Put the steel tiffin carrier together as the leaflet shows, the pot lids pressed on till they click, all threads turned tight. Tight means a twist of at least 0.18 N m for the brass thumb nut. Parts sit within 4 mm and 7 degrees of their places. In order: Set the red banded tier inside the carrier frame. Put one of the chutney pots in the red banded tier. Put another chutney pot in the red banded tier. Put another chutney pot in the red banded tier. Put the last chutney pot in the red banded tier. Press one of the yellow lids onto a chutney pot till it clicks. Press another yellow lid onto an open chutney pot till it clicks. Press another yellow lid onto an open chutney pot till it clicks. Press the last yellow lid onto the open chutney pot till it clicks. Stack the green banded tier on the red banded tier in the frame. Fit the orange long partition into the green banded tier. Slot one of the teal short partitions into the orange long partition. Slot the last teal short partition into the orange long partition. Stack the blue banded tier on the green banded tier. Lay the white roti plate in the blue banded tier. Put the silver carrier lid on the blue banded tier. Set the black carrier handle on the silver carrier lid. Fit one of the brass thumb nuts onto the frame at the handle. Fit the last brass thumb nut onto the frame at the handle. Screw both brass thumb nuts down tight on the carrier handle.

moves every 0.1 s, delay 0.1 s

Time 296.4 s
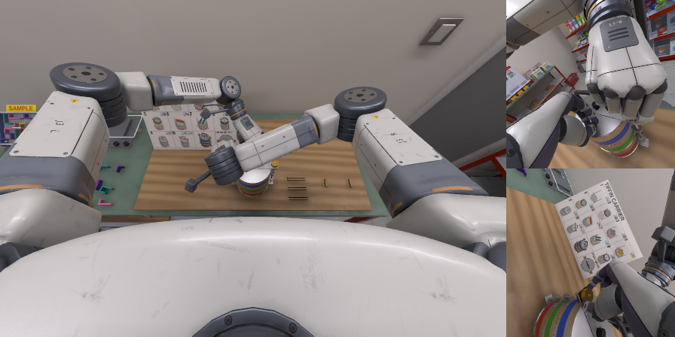C562 R475629324523596515449499586010t513529624i516562625m507545563r490543556l478541551e554569324 L491631336502598479429516569000t516454621i524447624m506449621r490457556l478458551e416557323 E500563

hold
R500501503499500500500
hold
Rt507522493
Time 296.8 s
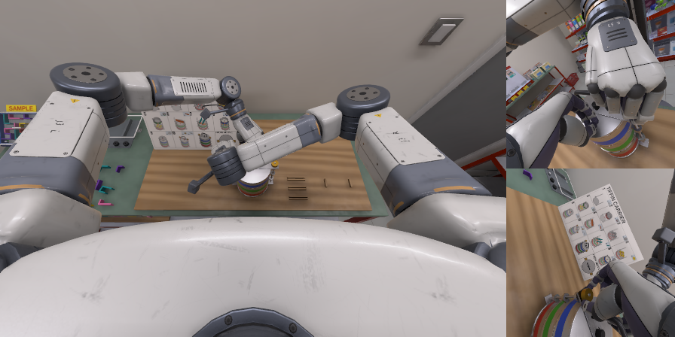C562 R475629324522596515446499584010t514529624i516562625m507545563r490543556l478541551e555568325 L491631336502598479429516569000t516454621i524447624m506449621r490457556l478458551e416557323 E500563

Rt507530488i504473488m500500501
Rt509543477i508461477 Li499500500
R499501503500501500500t509546474i508458474
R499501503500505500500t509546474i509458474
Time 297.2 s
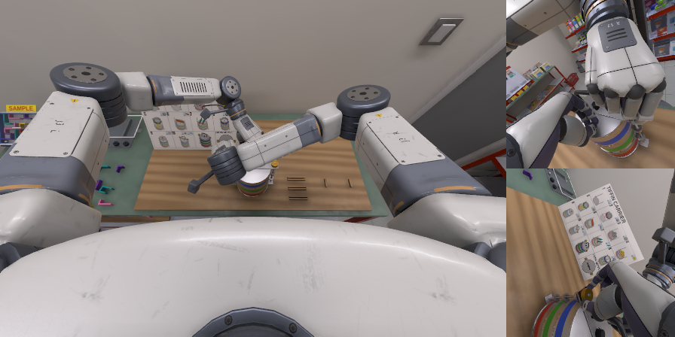C562 R475629324522596515447499585009t515530624i516562625m507545563r490543556l478541551e555568325 L491631336502598479429516569000t516454621i523446624m506449621r490457556l478458551e416557323 E500563

R499501504500509500500m500500499 Lt500501501i500502500
R499501504499511500500
R499501504499511500500 Lm500498502
R499501504500510500500
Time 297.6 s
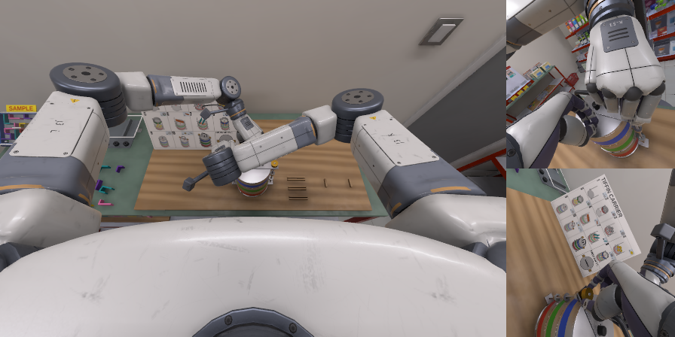C562 R474629324523596512458499591008t515531624i515563625m507545562r490543556l478541551e552571324 L491631336502598479429516569000t517454621i524446624m506449621r490457556l478458551e416557323 E500563

R499501504500510500500 Lt499502501i499501500m500498503
R500501504500511500500t509544475i510456473
R500501504499511500500 Lt499503501m500497503
R499501503500511500500
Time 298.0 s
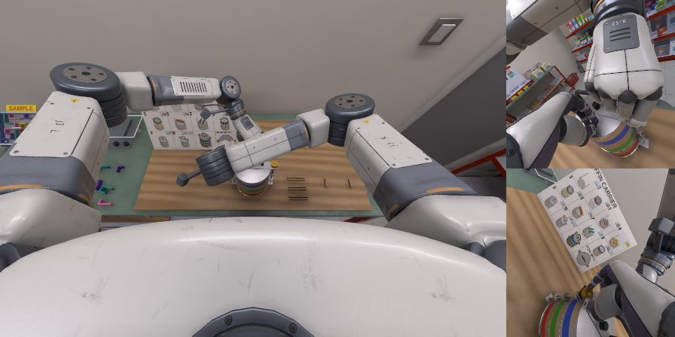C562 R475629325525596510469499595008t516531624i515563625m507545562r490543556l478541551e550573323 L491631336502598479429516569000t516454621i523446624m506449621r490457556l478458551e416557323 E500563

R499501504500511500500
R500501504500510500500 Lt500502501m500498503
R500501504499509500500 Lt500501501
Lt500500501i500501500
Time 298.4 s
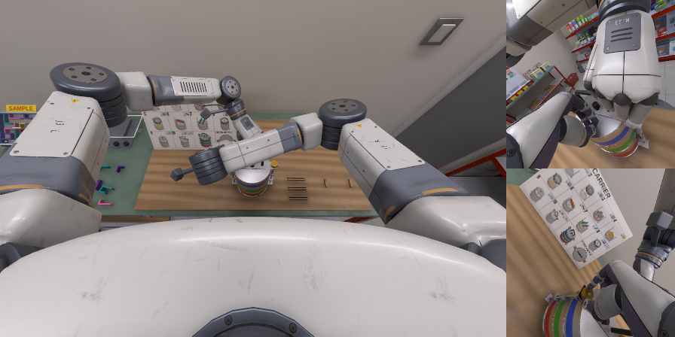C562 R474629325525597506482498598008t516532624i515563625m507545562r490543556l478541551e547575322 L491631336502598479429516569000t516454621i523446624m505449621r490457556l478458551e416557323 E500563

hold
R500501503500501499500 Lt500501501
Lt500502501
Lt499504501i500501500m501497503
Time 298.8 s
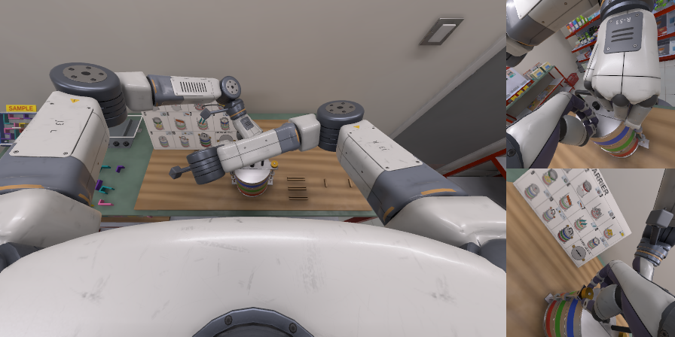C562 R474629325526596505485499599008t515532624i515563625m507545562r490543556l478541551e545576322 L491631336502598479429516569000t516454621i523446624m506449621r490457556l478458551e416557323 E500563

Lt499505502i500499500l500500501
R500500503500503500500 Lt499504502r500500501
R500501503500507500500e496508497 Lt499503501i499500500m500497503
R500501503499510500500 Lt499501501i499502500m500499503
R500501503499511500500e494515493 Lt500498500i499503500m500500502r500500499
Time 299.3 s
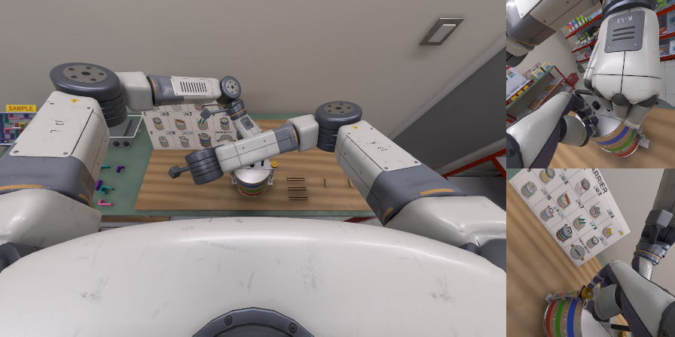C562 R474629325526596505489498599008t515531624i516563625m507545562r490543556l478541551e544577321 L491631336502598479429516569000t516453621i523446624m506448621r490457557l478458552e416557323 E500563

R500500503499508500500 Li499504499
Lt500499500i499503499l501500499
Lt500501500i499502499m500499502
R501501503500501500500 Lt499503501i500501500m500498503
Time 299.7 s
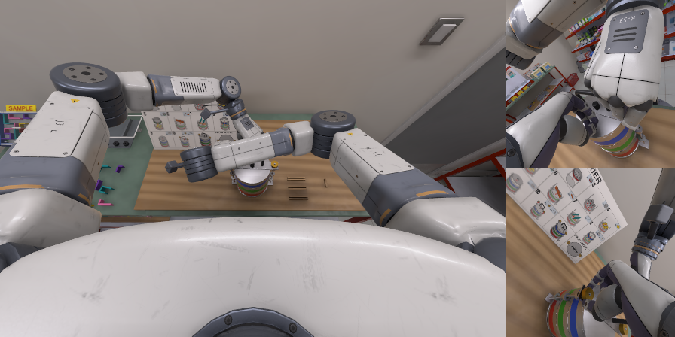C562 R474629324527596501499499600008t513532624i516563625m507545562r490543556l478541551e543581319 L491631336502598479430516569000t516453621i523446624m506449621r490457556l478459551e416557323 E500563

hold
Lt500500501i499502499m500499502
R500500503499502500500 Lt500499500i499503499m500500502
R500500503499505500500e496498500
R500500504500509500500e492493502 Lt500499500
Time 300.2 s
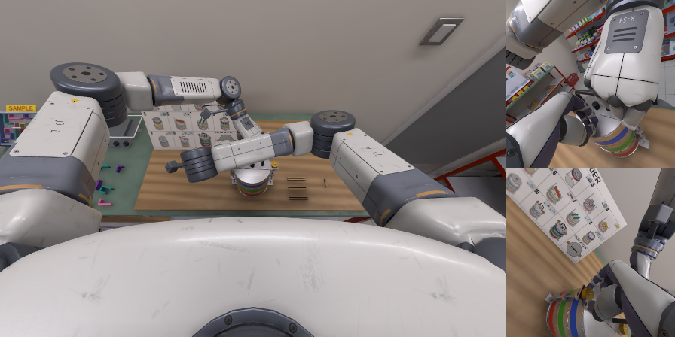C562 R474629325526596502500499600008t513532624i516563625m507545562r490543556l478541551e543581319 L491631336502598479429516569000t516453621i523445624m506448621r490457556l478459551e416557323 E500563

R500500504500511500500e490488504
R500500503499510500500t513544475e490486505
hold
hold
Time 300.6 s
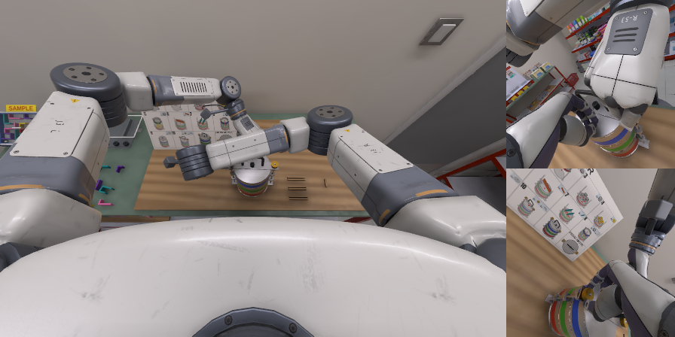C562 R474629325526597499511498599008t511531623i516563625m507545562r490543556l478541551e540577321 L491631336502598479430516569000t516453621i523446624m506448621r490457556l478459551e416557323 E500563

Rt515544475
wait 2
R500500503499504500500t516544475e496495501
R500500503499508500500e493491502
R500500503500511499500e490487503
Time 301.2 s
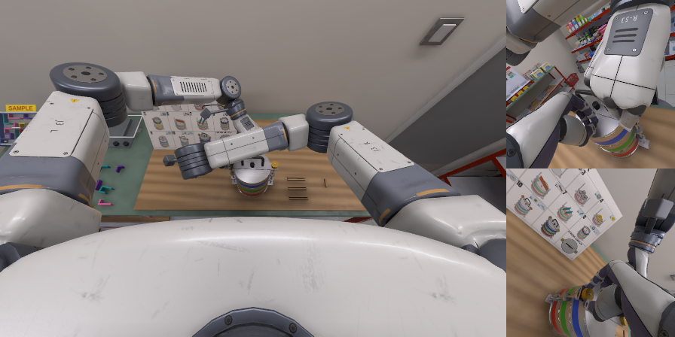C562 R474629325526597497515499599008t511531624i517563625m507545562r490543556l478541551e538575321 L491631336502598479430516569000t516453621i523446624m506448621r490457556l478459551e416557323 E500563

R501500503500511499500t517545474i509457474e489486503
R500501503499498500500e502503499
Re507508498
hold
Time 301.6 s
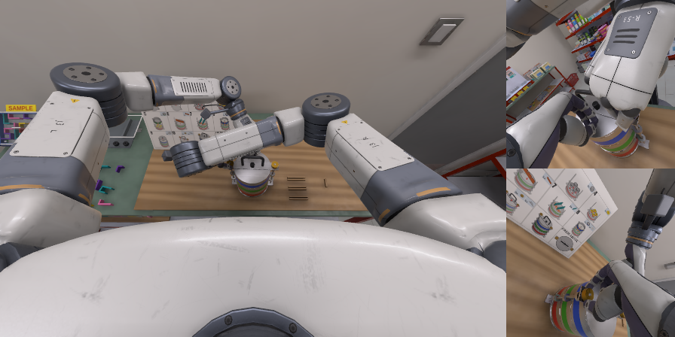C562 R475629325526596496521498598008t510531624i517562625m507545562r490543556l478541551e537572322 L491631336502598479430517569000t516453621i523446624m506448621r490457556l478459551e416557323 E500563

hold
hold
R500501501499502499500t514534485i505468485 Lt500500501m500500502
R500500500498504499500t505511497i501490497e495496501
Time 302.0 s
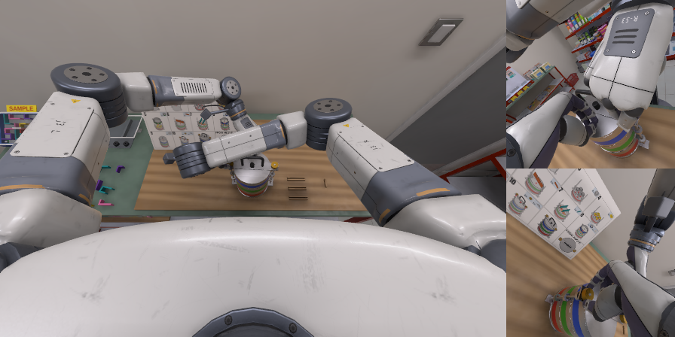C562 R474629325526597497517499599008t511531624i516563625m507545562r490543556l478541551e538574321 L491631336502598479430516569000t516453621i523446624m506448621r490457556l478459551e416557323 E500563

R500500500498504499500t500499500i500501500
R500501501498504499500t500497500i499503500 Lt500502500i499503499m500500502
R500501502499504499500t501494500i500504500m500500501e496497500 Lt500503501i500502500m500499503
R500500502499504500500t502489500i499509500m500499505r500498503l501498503 Lt499504501
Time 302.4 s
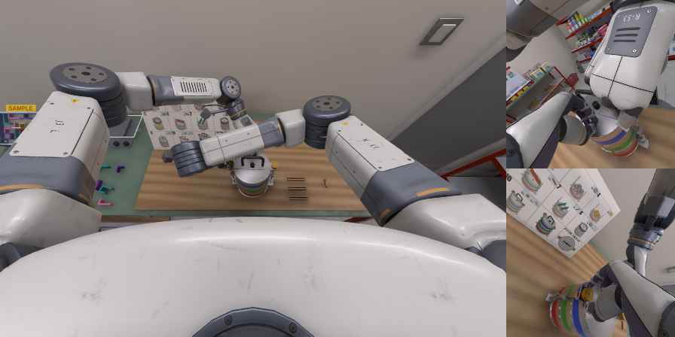C562 R474629324527596494521500598013t511528624i516567625m507545562r490543556l478541551e536573322 L491631336502598479430516569000t516453621i523445624m506448621r490457556l478459551e416557323 E500563

R500491503t503492500i499510499m500499506r500498506l500498505e497485504 Lt500501501i499502500m500499503
R500481503t503497501i499505500m499500506l500499504e499477507 Lm500499502
R503470501499497501500i499498500m499500506l500500502e504467510
R507465497498494502500t501501500m500499505r500500502l501500502e512467510
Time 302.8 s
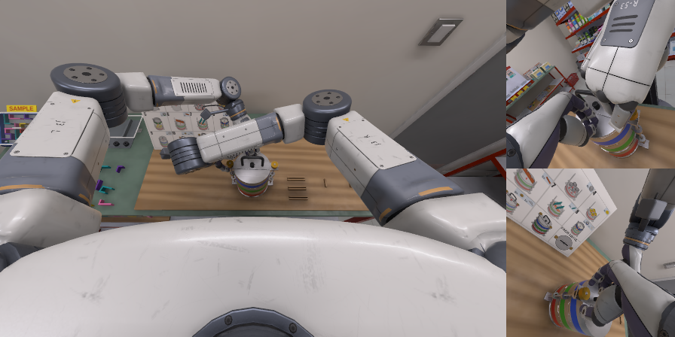C562 R474625324527596493524500597025t514520624i515576625m507544569r490540561l478540555e536568323 L491631336502598479429516569000t516454621i523446624m505449621r490457556l478459551e416557323 E500563

R514466492498489503500m500500502r500500502 Lt500502501m501498503
R520472490497485504500i500499500m500500502r500500502l500500502e531474508 Lt500503501i500501500
R523481489496482505500r500500502l500500502e537478506 Lt500504501
R524486491496481505500r500500502 Lm500497503l500500501
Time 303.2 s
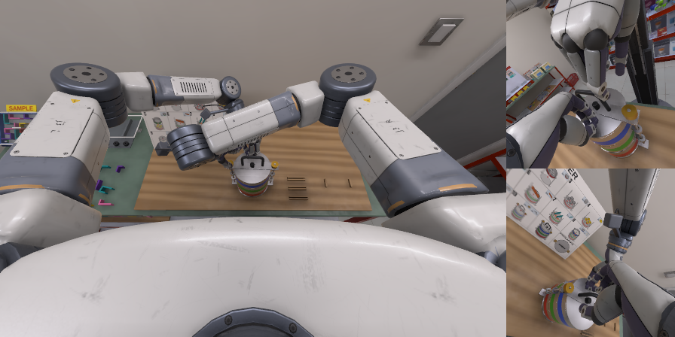C562 R480611320523597495508503600022t515521624i515573625m506544573r490540564l478539558e547555327 L491631336502598479429516569000t516454621i523446624m506449621r490457556l478459551e416557323 E500563

R524491492496481505500r500500502 Lm500497503r500500501
R524493495496481505500 Lt500501501i499501500m500498503
R525495498497480506500l500500501 Lt500498500i499502499m500499502
R525497500497480506500 Lt500497500i499503499r500500499l500500499
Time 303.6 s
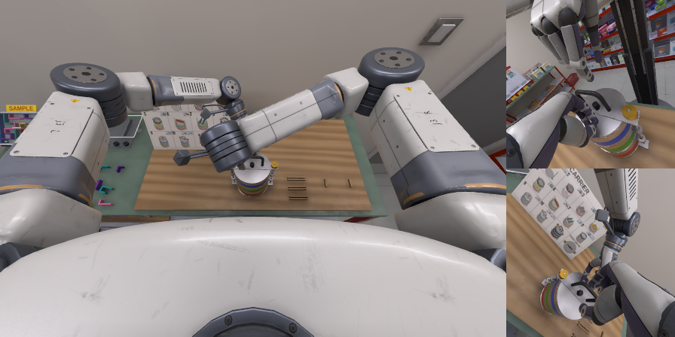C562 R489607316517598496482507598022t515521624i515573625m506544574r490540566l478539559e565551327 L491631336502598479429516569000t516454621i523446624m506449621r490457557l478459552e416557323 E500563

R525499502498480506500 Lt500498500
R525500504498480505500
R526502507498480505500e559495476 Lt500499500i500503499
R525503510499481505500e558494473 Lt500501500m500499502
